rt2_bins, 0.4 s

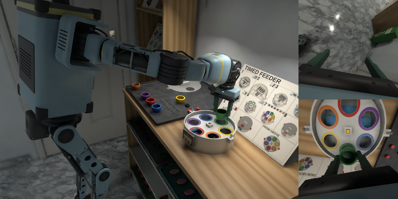R 465 -582 920, -2 0 -100, -9 100 0, 52. L -17 321 458, -62 17 -76, -26 87 41, 110. Base. Camera -340 -1046 1454, 56 68 -47, 77 -64 -1

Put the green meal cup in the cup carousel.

0 128 127 120 128 127 128 145 128 128 128 128 128 128 0 128 128 128
